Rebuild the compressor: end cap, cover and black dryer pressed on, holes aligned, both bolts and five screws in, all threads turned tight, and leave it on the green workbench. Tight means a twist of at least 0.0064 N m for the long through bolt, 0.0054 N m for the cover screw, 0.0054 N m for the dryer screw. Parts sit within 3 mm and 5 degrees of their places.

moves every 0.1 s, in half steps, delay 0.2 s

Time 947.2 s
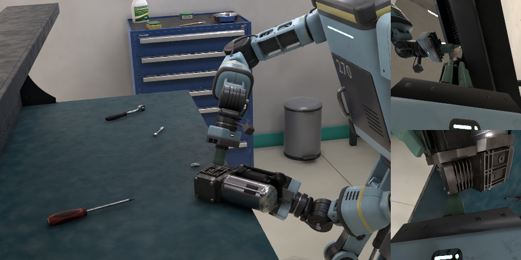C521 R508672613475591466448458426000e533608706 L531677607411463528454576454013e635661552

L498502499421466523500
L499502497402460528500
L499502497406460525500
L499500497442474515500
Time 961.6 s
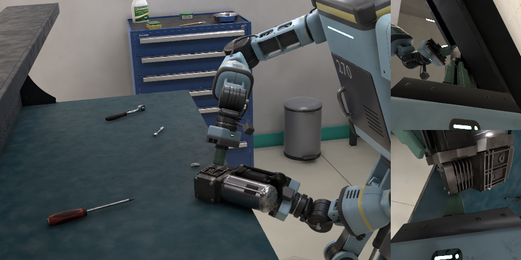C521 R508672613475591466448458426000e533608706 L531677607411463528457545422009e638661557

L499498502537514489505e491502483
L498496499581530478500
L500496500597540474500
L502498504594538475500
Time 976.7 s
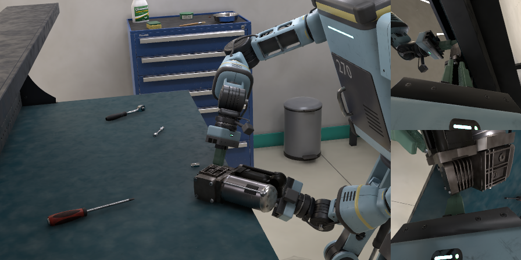C521 R507672613475591466448458426000e533608706 L534678607410457512460564434014e634661560

L500500500514500499500e492502498
L500500500510500499500
hold
hold
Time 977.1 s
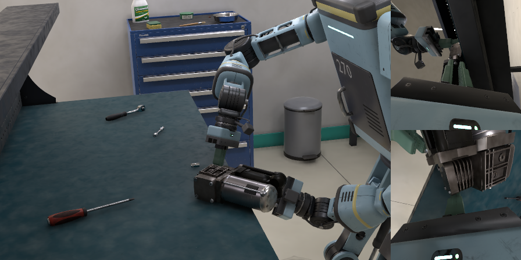C521 R507672613475591466448458426000e533608706 L534678608410457508461573444014e632661559

hold
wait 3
L500502500
hold
hold
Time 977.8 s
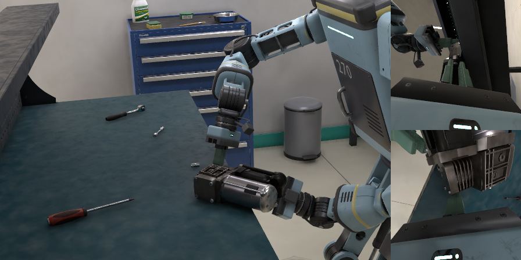C521 R507672613475591466448458426000e533608706 L534678607410458507461573444014e632661559

hold
L497496501502500501486
L493494503e489500496
hold
hold
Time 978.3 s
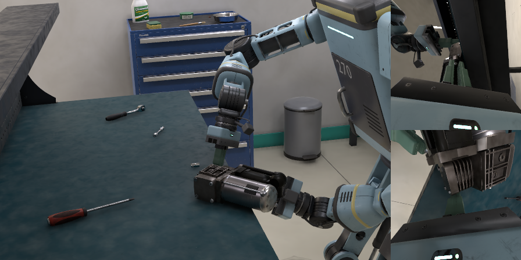C521 R507672613475591466448458426000e533608706 L533678608410457507461573445000e631661559

hold
L498500499499500502500
L496498500
L495496501
L496496500
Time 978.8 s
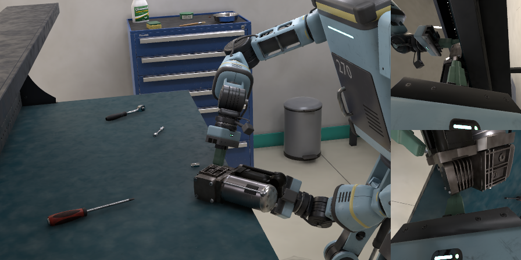C521 R507672613475591466448458426000e533608706 L533678608410457507460573444000e630661559

L494498499
L500500500
hold
hold
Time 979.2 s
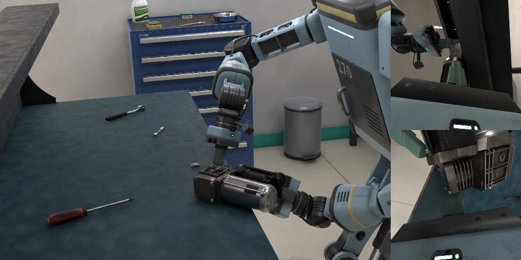C521 R507672613475591466448458426000e533608706 L532677608410457507460573444000e629661559

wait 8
R500500500
hold
hold
L502504497
L504504498499502497500
R501500498 L503498502
L503492507500500500500
L500492504
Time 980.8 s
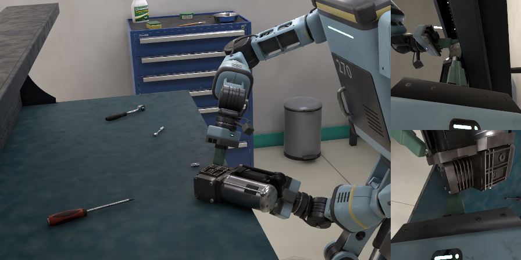C521 R507672613475591466448458426000e533608706 L532678608410458508461573444000e630661558

L495494501
L493502496
L491508492
L488514488
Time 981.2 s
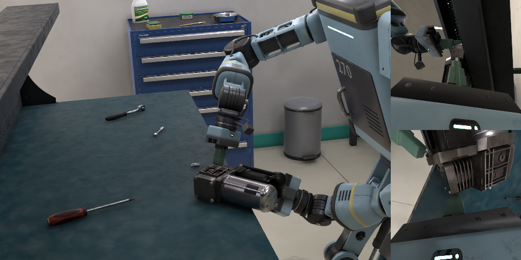C521 R507672613475591466448458426000e533608706 L532676609410457508460573444000e630661559

L489514487
L494510490
L500504496
L509492508
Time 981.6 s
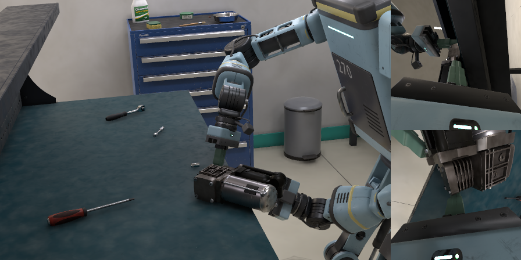C521 R507672613475591466448458426000e533608706 L531679607410457508460573444000e628662558

R500500500 L511480516
L504484512
R501500498 L498494503
L493502496
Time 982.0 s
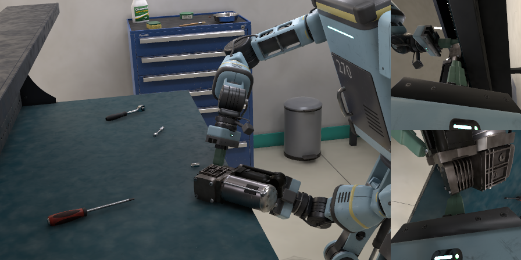C521 R507672613475591466448458426000e533608706 L532677608410457508460573444000e631661559

L491508492
L488514488
L489514487
L496510491
